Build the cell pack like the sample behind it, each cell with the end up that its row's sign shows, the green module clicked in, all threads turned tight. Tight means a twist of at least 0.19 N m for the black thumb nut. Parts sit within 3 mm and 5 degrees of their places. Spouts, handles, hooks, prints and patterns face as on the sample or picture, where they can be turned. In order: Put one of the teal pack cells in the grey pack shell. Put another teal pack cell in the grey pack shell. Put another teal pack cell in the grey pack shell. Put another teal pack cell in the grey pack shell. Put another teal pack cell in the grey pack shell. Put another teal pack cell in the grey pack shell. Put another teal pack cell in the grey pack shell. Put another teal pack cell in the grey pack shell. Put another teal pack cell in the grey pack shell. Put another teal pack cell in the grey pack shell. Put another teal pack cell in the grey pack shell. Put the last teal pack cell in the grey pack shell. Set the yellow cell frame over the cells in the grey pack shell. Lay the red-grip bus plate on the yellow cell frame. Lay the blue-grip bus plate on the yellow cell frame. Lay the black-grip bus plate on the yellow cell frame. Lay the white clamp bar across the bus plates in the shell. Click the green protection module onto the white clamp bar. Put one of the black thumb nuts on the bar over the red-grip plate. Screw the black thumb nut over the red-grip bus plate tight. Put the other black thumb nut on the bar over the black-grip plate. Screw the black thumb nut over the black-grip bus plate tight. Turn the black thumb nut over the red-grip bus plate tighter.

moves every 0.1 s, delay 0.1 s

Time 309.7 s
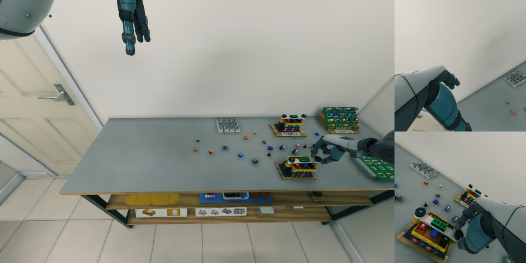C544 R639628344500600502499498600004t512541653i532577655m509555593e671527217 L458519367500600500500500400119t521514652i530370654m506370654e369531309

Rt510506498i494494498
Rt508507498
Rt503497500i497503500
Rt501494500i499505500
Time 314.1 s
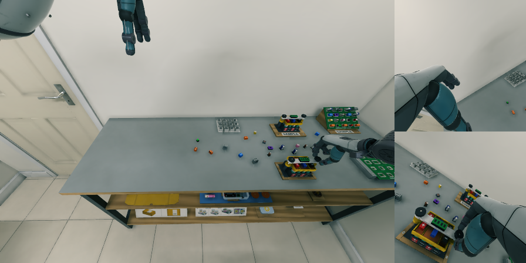C544 R639629344500600502499498600012t520536653i523581655m509555593e671527217 L458519367500600500500500400119t521514652i530370654m506370654e369531309

Rt491499500i509501500
Rt484505500i514495500
Rt483510500i515491500
Rt490510499i510491499
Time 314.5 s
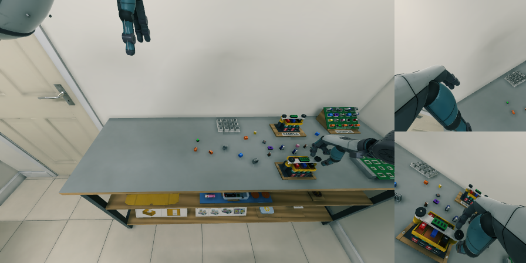C544 R639629344500600502499498600012t509535653i535581655m509555593e671527217 L458519367500600500500500400119t521514652i530370654m506370654e369531309

Rt499510499i502491499
Rt506510499i496491498
Rt507509499i494491498
Rt507504500i496495499
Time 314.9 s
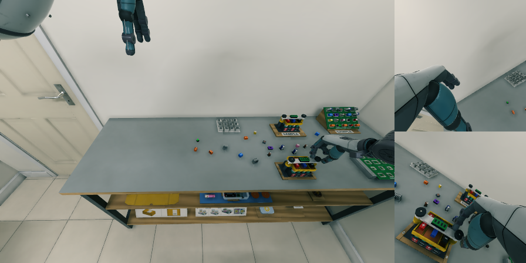C544 R639629344500600502499498600000t505546653i539571654m509555593e671527217 L458519367500600500500500400119t521514652i530370654m506370654e369531309

Rt507503500i496496499
Rt508502500i495497498
Rt510502499i494497498
Rt511502499i493497498
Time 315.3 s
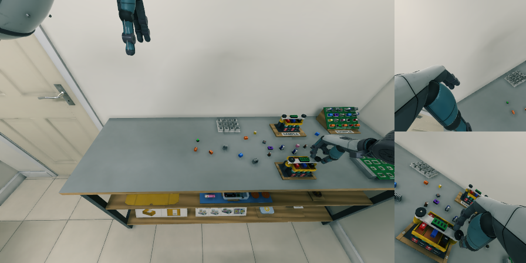C544 R639629344500600502499498600000t507544653i536574655m509555593e671527217 L458519367500600500500500400119t521514652i530370654m506370654e369531309

Rt512503499i493496498
Rt511504498i493495498
Rt510505498i494494498
Rt509506498i496494498
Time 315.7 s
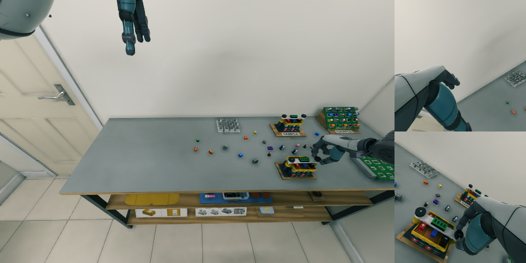C544 R639629344500600502499498600007t516539653i527578655m509555593e671527217 L458519367500600500500500400119t521514652i530370654m506370654e369531309

Rt503497500i497503500
Rt502495500i499505500
Rt499495500i501505500
R500500500t493497500i506502500
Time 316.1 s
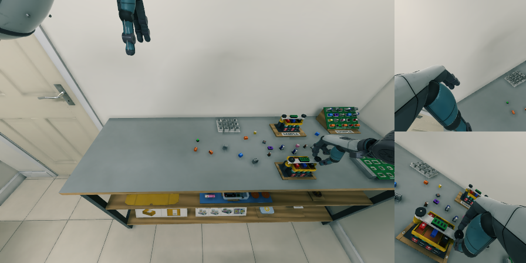C544 R639629344500600502499498600013t521535653i524582655m509555593e671527217 L458519367500600500500500400119t521514652i530370654m506370654e369531309

Rt486503500i512497500
Rt483508500i516492500
Rt487510500i512491500
Rt495510499i505491499
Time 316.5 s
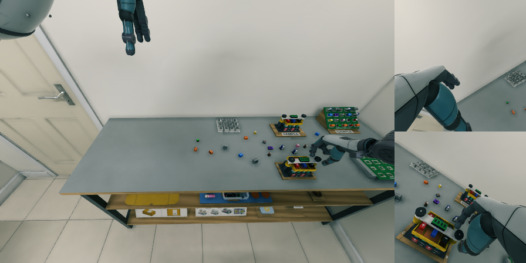C544 R639629344500600502499498600009t505538653i538579655m509555593e671527217 L458519367500600500500500400119t521514652i530370654m506370654e369531309

Rt504510499i498491498
Rt508509499i495491498
Rt508504500i495494499
Ri496496499
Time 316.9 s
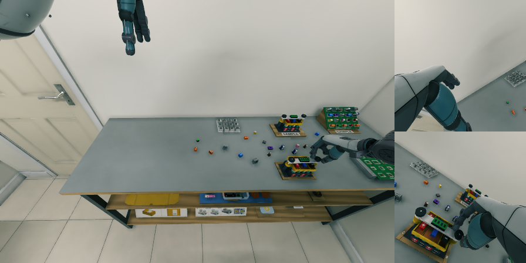C544 R639629344500600502499498600000t505547652i539571654m509555593e671527217 L458519367500600500500500400119t521514652i530370654m506370654e369531309

Rt507502500i495497498
Rt509502500i495497498
Rt510502499i493497498
Rt511502499i493497498
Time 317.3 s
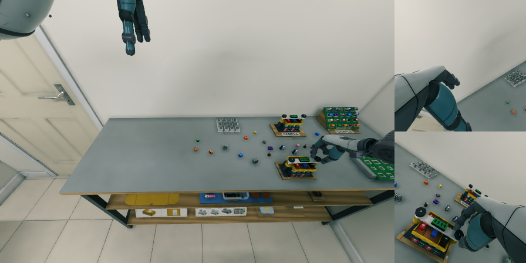C544 R639629344500600502499498600001t508544653i535575655m509555593e671527217 L458519367500600500500500400119t521514652i530370654m506370654e369531309

Rt512503498i493496498
Rt511505498i493495498
Rt510506498
Rt504498500i496502500
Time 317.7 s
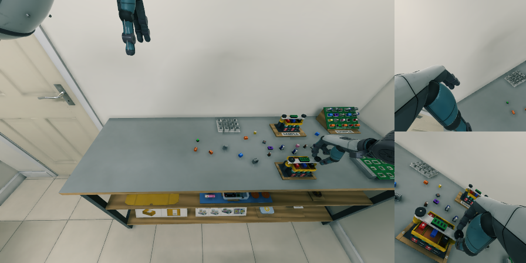C544 R639629344500600502499498600008t518539653i526579655m509555593e671527217 L458519367500600500500500400119t521514652i530370654m506370654e369531309

Rt502496500i499504500
Rt501495500i500505500
Rt497496500i504503500
Rt489500500i510499500
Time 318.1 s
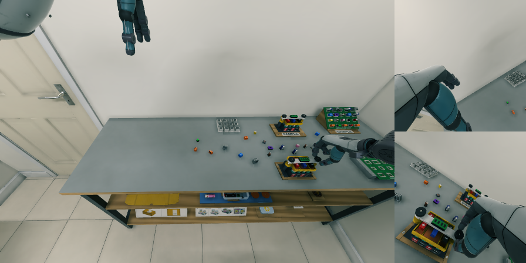C544 R639629344500600502499498600014t520534653i524583655m509555593e671527217 L458519367500600500500500400119t521514652i530370654m506370654e369531309

Rt483506500i515494500
Rt484510500i515491500
Rt491510499i508491499
Rt501510499i501491498
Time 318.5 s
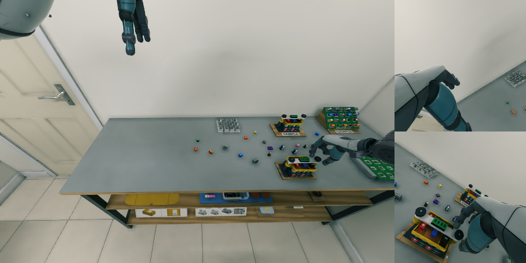C544 R639629344500600502499498600006t503539653i540577655m509555593e671527217 L458519367500600500500500400119t521514652i530370654m506370654e369531309

Rt507510499i495491498
Rt508508499i494492498
Rt507503500i496496499
Rt507502500i496497499
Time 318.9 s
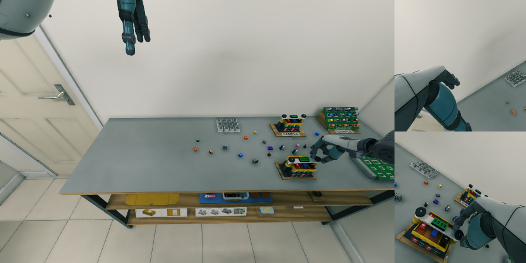C544 R639629344500600502499498600000t505547652i538571654m509555593e671527217 L458519367500600500500500400119t521514652i530370654m506370654e369531309

Rt508501500i495497499
Rt510502499i494498498
Rt511502499i493497498
Rt512503499i493497498
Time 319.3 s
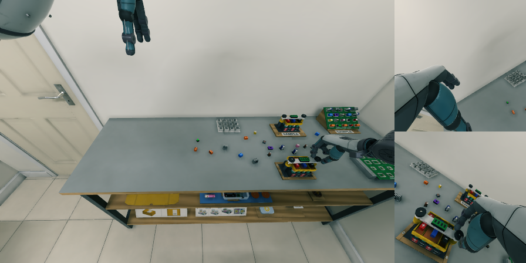C544 R639629344500600502499498600002t509543653i534575655m509555593e671527217 L458519367500600500500500400119t521514652i530370654m506370654e369531309

Rt511504498i493495498
Rt510506498i494494498
Rt508507498
Rt504497500i498503500
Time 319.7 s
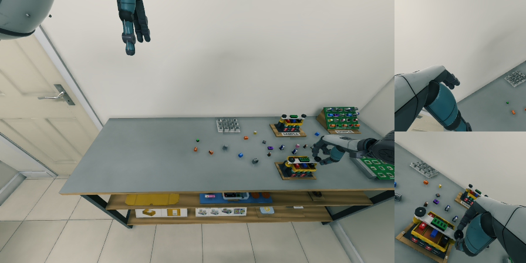C544 R639629344500600502499498600008t518538653i525579655m509555593e671527217 L458519367500600500500500400119t521514652i530370654m506370654e369531309

Rt502494500i500505500
Rt499495500i502505500
Rt492498500i508502500
Rt485504500i513496500
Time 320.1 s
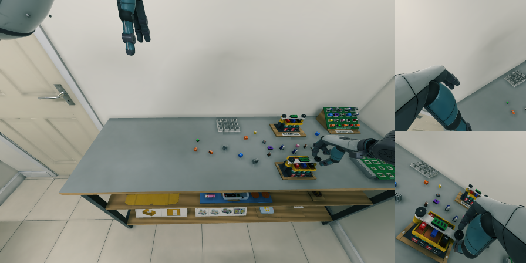C544 R639629344500600502499498600016t520533653i525584655m509555593e671527217 L458519367500600500500500400119t521514652i530370654m506370654e369531309

Rt483509500i516492500
Rt488510500i511490500
Rt497510499i504491499
Rt505510499i497491498
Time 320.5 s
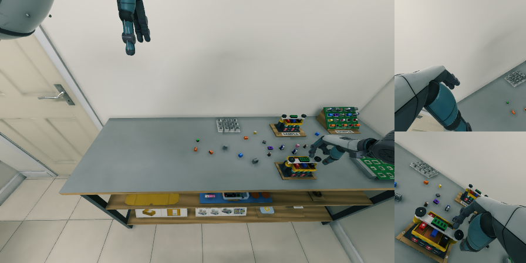C544 R639629344500600502499498600004t502541653i542576655m509555593e671527217 L458519367500600500500500400119t521514652i530370654m506370654e369531309

Rt508509499i494491498
R500501500t507504500i495495499
Rt507502500i496496499
Rt508502500i496497498
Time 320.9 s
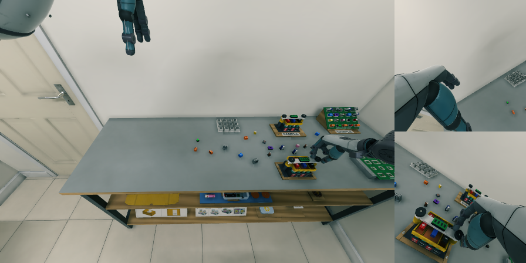C544 R639629344500600502499498600000t506547653i538571654m509555593e671527217 L458519367500600500500500400119t521514652i530370654m506370654e369531309

Rt509501499i494498498
Rt511501499i493498498
Rt511502499i492497498
Rt512504499i493496498
